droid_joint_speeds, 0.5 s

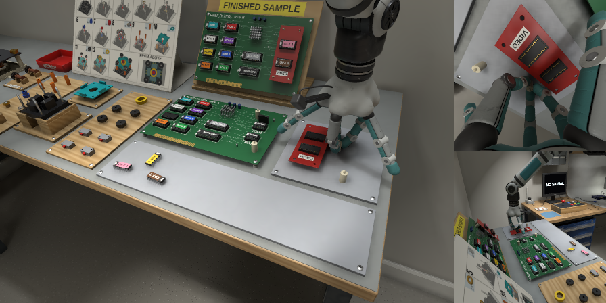R joints 3 69 63 0 48 -13, 733 -39 18, 0 0 -100, 99 16 0, 8, tips 0 -13 146, 111 -36 130, 7 9 147, -7 9 147, -112 -36 130. Torso joints 807. Camera 269 -257 406, 48 60 -64, 74 -67 -7

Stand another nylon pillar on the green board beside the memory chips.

[-0.04, -0.15, 0.10, 0.00, 0.05, -0.11, 1.00, 0.000, -0.001, 0.001, -0.017, 0.006, 0.013, 0.001, 0.000, 0.000, -0.001, 0.003, 0.002, 0.020, 0.006, 0.016, 0.000]
